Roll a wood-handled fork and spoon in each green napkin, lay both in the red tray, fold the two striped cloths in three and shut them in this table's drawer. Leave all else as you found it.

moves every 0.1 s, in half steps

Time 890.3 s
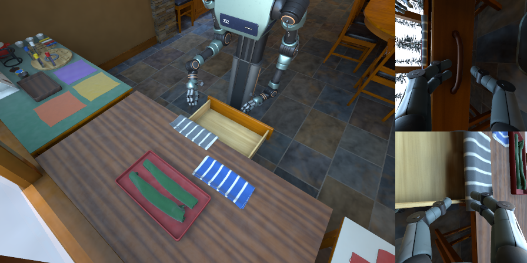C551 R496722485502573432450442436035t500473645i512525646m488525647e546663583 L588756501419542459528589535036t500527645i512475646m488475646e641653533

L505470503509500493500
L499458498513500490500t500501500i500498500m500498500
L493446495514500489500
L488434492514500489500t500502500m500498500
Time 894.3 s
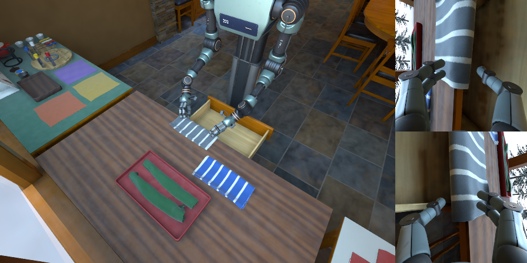C551 R483737469497557418460424449059t500461645i512538646m488538646e529669573 L528737433427560468540576551060t500539645i512462646m488462646e616668508

hold
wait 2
R503496500498500501500 L500496503
hold
hold
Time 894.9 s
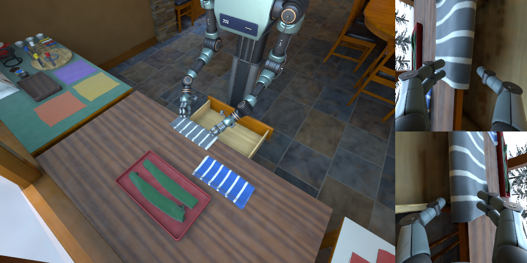C551 R484737469496556417460423450059t500461645i512538646m488538646e529669574 L528737433427560468540576551060t500539645i512462646m488462646e616668508

hold
R500500500497500502500t500498500i500502500m500502500 L500502500495500504500t500501500i500498500m500498500
R499504498494500505500t500497500i500503500m500503500 L497504500492500506500t500503500i500497500m500497500
R496504495492500506500 L498506497489500506500
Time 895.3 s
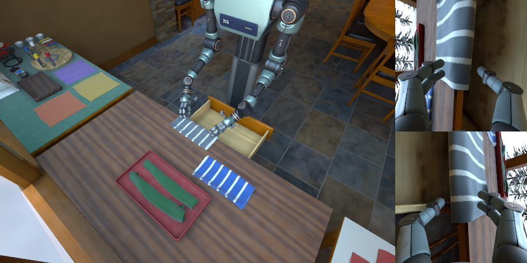C551 R483738468495554416462421452063t500459645i512539646m488539646e529669573 L528738433425557466538579548063t500541645i512461646m488461646e616668508

R493504495494500505500 L495504494491502505500
R491500492495500504500 L493502491
R489500486 L489498486498500501500
R485500481 L486498483
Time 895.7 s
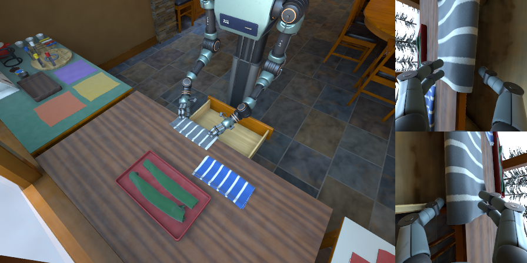C551 R482738466494551414463419454064t500459645i512540646m488540646e527669572 L526738431424554464537581545065t500542645i512460646m488460646e615669506

R484500480t500499501 L484498480
R486498483 L486498483
R491498489t500500501 L491498489t500499500i500500501m500501500
R496498495503500498500t500504500i500497500m500497500 L496498495503500498500t500495500i500504500m500504500
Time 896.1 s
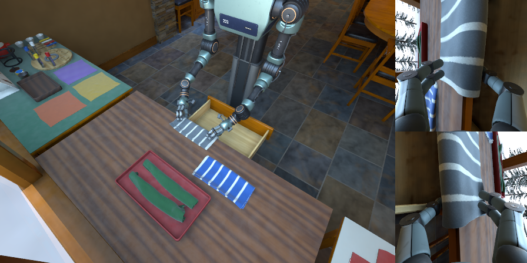C551 R479738462494552415463419454063t500460646i512540646m488540646e524669568 L523738427424555464537581546065t500541645i512460647m488460646e612669503

R500498500506500495500t500509499i500493500m500493500 L500498500506500495500t500496500i500504500
R501496502508500494500t500515497i500488499m500488499 L501496502506500495500t500496500
R501496502508500494500t500517496i500486498m500486498 L502496503506500495500t500489498i500508499m500508499
R501494502506500495500t500516497i500487498m500487498 L502496503508500494500t500498500i500501500m500501500
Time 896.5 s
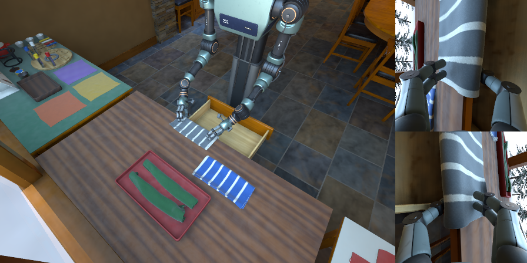C551 R479739463497557418460424449042t500469644i512528645m488529645e524669568 L523738428426559467540577550051t500534645i512466646m488466646e612669502

R500492500506500495500t500499501i500501501m500501501 L501496504508500494500t500492499i500506499m500506499
R500490500508500494500m500504502 L498492501508500494500t500493500i500506500m500505500
R499492498509500493500t500498502i500504502m500503502 L501494502511500491500t500495500i500504500m500504500
R502494499509500493500t500500501m500500501 L501494502511500491500t500496500i500504500m500504500
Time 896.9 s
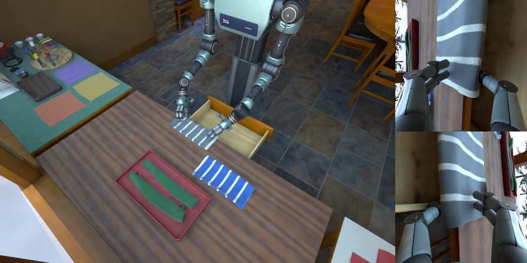C551 R479738463500562421456429445045t500468646i512530647m488531647e523669567 L523737428430565472544571555042t500529645i512471646m488470646e611669502

R502492503509500493500t500504500i500497500m500496500 L501492502511500491500t500496500i500503500m500504500
R502490503509500493500t500506498i500496499m500494498 L502492503511500491500i500503500
R504492505509500493500t500508498i500494499m500493498 L502492503511500491500t500496499i500503500m500503500
R502492503509500493500t500508498i500494499m500494499 L502492503511500491500t500496499i500504500m500503500
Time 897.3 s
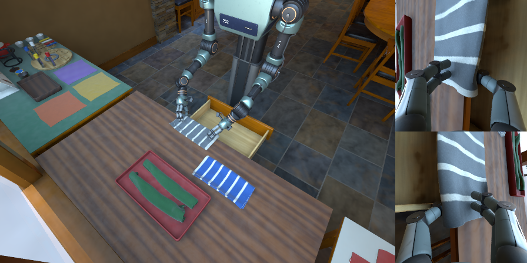C551 R480736464503567426453436440033t500474644i512525646m488525646e523669566 L524736428434572477548564560035t500525644i512474646m488474646e610669501

R502494503509500493500t500501501i500498501m500498501 L502494503509500493500t500495499i500504500m500504500
R501492502508500494500t500501500i500498500m500499500 L502494503508500494500t500500501i500501501m500501501
R502492503508500494500t500509498i500492498m500493498 L502492503508500494500t500499500i500501500m500501500
R502492506508500494500t500518494i500486496m500486496 L504492505509500493500t500492499i500507499m500506499
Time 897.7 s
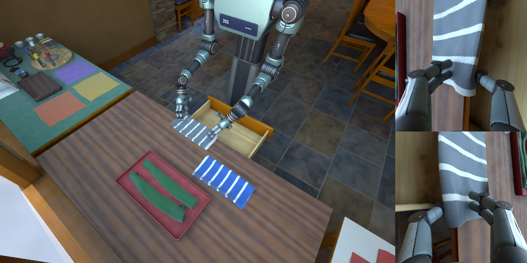C551 R480735464506571430449442436022t500480644i512519645m488520645e523669565 L524735429438576481551558564030t500523644i512476646m488476646e609669499

R504494505508500494500t500519493i500485495m500485495 L504492505509500493500t500501501i500501500m500501500
R501496502505500496500t500513495i500490497m500489497 Lt500494499i500506499m500506499
Rt500505499i500497500m500494499 Lt500502501i500500501m500500501
Rt500499502i500502502m500499501 Lt500497500i500502500m500502500
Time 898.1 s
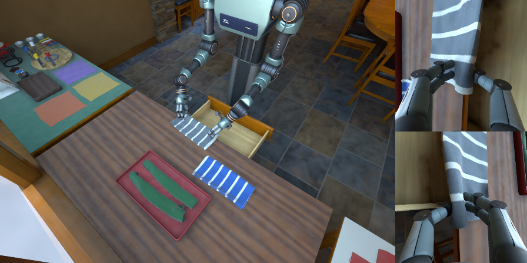C551 R480734465508573432448445435005t500489641i512510643m488513644e522669565 L525735429440578484553554566022t500520644i512480646m488480646e608669499

Rt500496503i500505503m500501502 Lt500492498i500506499m500505499
R499500498i500503502 Lt500490497i500508498m500508498
Lt500494498i500505499m500505499
Rt500497502i500501501 Lt500500501i500501500m500501500
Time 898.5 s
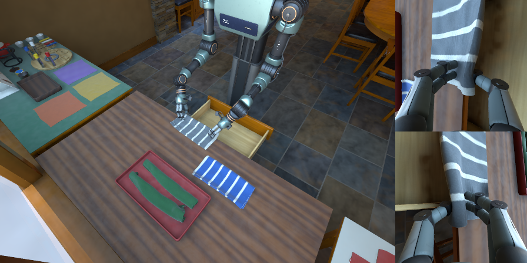C551 R480734465508573432448445435009t500487643i512513645m488514645e522669565 L525735429440578484553554566011t500513643i512487645m488485645e608669499

Rt500497502i500501501m500501501 L499498498t500502501i500498501m500499501
Rt500497502i500501501 L499500498
Lt500501501
R500500500 Lt500501501i500499501
Li500498501m500499501
hold
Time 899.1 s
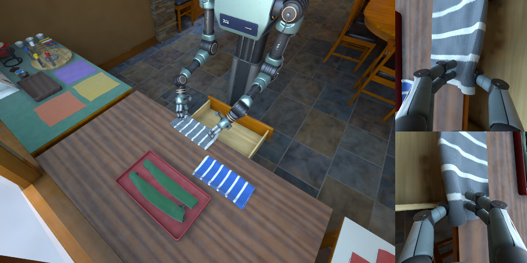C551 R480735464508573432448445435014t500484645i512515646m488515646e522669565 L525735429440578484553554566016t500516645i512484646m488483646e608669498

R501500502 L501498502
R502498503498500501500t500499500i500501500m500501500 L504498505498500504500t500501500
R504498505t500502500i500498500m500499500 L505496506497500505500t500499500i500502500m500502500
R507498505497500502500t500505499i500496499m500496499 L506494508495500504500t500495499i500504499m500504499
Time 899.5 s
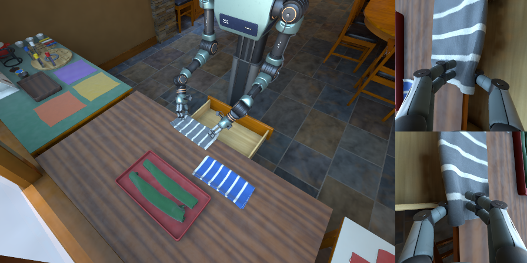C551 R480734465507572431449444435014t500484645i512514646m488516646e522669565 L525734430438577483551556565016t500516645i512484646m488483647e609669499

R508496507t500506498i500495498 L506494508497500502500t500494498i500505498m500505498
R506492508t500506498i500495499m500495499 L505494509t500494498i500505498m500505498
R505492506t500505498i500496499m500494499 L505492506t500495498i500504499m500505499
R504492505t500505498i500496499m500495498 L504492505t500496499i500504500m500504499
